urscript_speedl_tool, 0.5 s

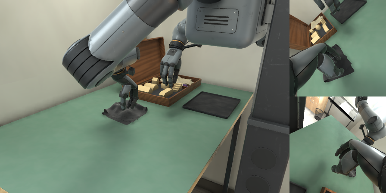R 125 295 1005, 1 100 -1, -54 0 -84, 34, tips 17 21 124, 26 72 125, 6 72 124, -13 40 67. L -56 380 924, -8 98 -15, -53 -17 -83, 30, tips 17 -24 123, 26 -70 125, 6 -70 125, -13 -40 67. Base. Camera 1224, 1 34 94, 100 -4 0

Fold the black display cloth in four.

speedl(in_tool([0.000, 0.000, 0.000, 0.00, 0.00, 0.00]), a=5) # right
rq_move(162) # right
set_thumb([0.000, 0.000, 0.000]) # right
set_index([0.000, 0.000, 0.000]) # right
set_middle([0.000, 0.000, 0.000]) # right
set_ring([0.000, 0.000, 0.000]) # right
speedl(in_tool([-0.006, -0.033, 0.052, 0.00, -0.01, 0.01]), a=5) # left
rq_move(176) # left
set_thumb([0.000, 0.000, 0.000]) # left
set_index([0.000, 0.000, 0.000]) # left
set_middle([0.000, 0.000, 0.000]) # left
set_ring([0.000, 0.000, 0.000]) # left
set_base([0.000, 0.000, 0.000])
